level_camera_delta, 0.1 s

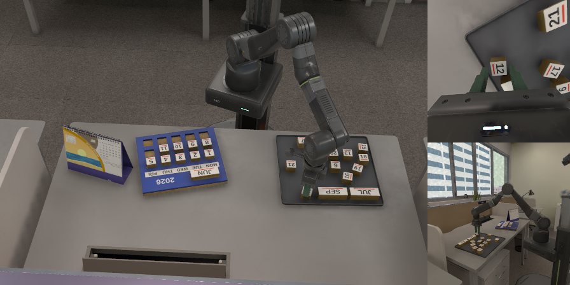R 336 1397 1034, 0 100 0, 36 0 93, 42. Base. Camera 1448, 1 75 66, 100 -1 0

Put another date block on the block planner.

R500511500 B500500500
